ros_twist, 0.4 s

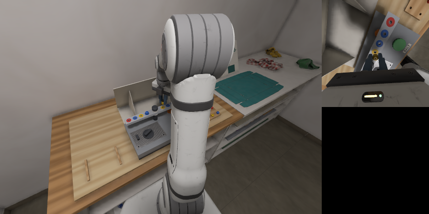R 468 -163 186, 1 0 -100, -86 -50 -1, 17. Base. Camera -4 110 660, 64 -35 -69, -48 -88 0

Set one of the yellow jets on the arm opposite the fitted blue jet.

twist: {linear: {x: 0.002, y: 0.003, z: -0.042}, angular: {x: -0.01, y: -0.02, z: 0.00}}
gripper: {position: 0.008}
cmd_vel: {linear: {x: 0.000, y: 0.000}, angular: {z: 0.000}}
